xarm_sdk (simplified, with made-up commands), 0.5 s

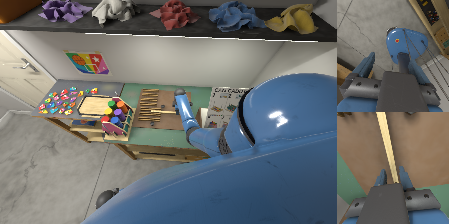R 521 -348 903, -1 0 -100, 84 -54 0, 36. L 172 220 885, 0 0 -100, 5 -100 0, 94. Base. Head -28 58. Camera 91 -32 1741, 47 -25 -85, -47 -88 0
right.set_servo_cartesian([520.8, -348.2, 902.8, -179.9, 0.4, 57.4])
right.set_gripper_position(329)
left.set_servo_cartesian([171.6, 220.3, 884.7, -180.0, 0.1, 2.8])
left.set_gripper_position(850)
base.move(0.0, 0.0, 0.0)
head.move(-27.9, 58.0)

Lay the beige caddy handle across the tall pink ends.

right.set_servo_cartesian([524.3, -344.1, 877.1, -179.9, 0.4, 57.9])
left.set_servo_cartesian([171.7, 220.2, 884.7, -180.0, 0.1, 2.8])
base.move(0.1, 0.1, 0.0)
head.move(-28.0, 57.9)
